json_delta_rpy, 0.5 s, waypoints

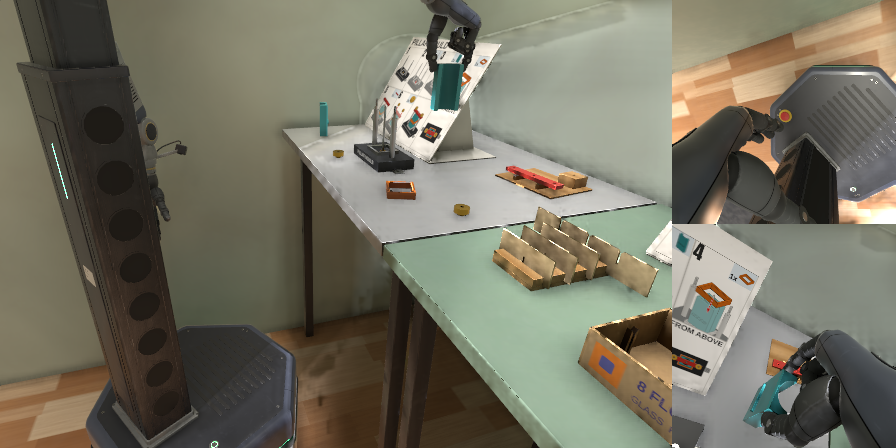R 446 -369 1032, 7 9 -99, 80 -60 0, 30, tips 16 17 124, 14 77 125, 6 45 63, -10 43 56, -22 42 51. L 42 152 637, -16 -71 -69, 2 -70 72, 96, tips 15 12 123, 21 -106 124, 4 -106 125, -13 -107 122, -28 -104 102. Base. Camera -375 -800 1109, 67 60 -43, 67 -74 1

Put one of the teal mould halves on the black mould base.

{"right": {"position": {"x": -23.3, "y": 86.5, "z": 21.8}, "rotation": {"roll": 0.2, "pitch": 0.3, "yaw": 48.9}, "grip": 0.15, "thumb": {"thumb_x": 0.9, "thumb_y": 23.6, "thumb_z": -5.1}, "index": {"index_x": 3.3, "index_y": -23.7, "index_z": -4.8}, "ring": {"ring_x": -0.1, "ring_y": 0.3, "ring_z": -0.2}, "little": {"little_x": 0.4, "little_y": 0.0, "little_z": 0.0}}, "left": {"position": {"x": 0.3, "y": 0.2, "z": -0.1}}}
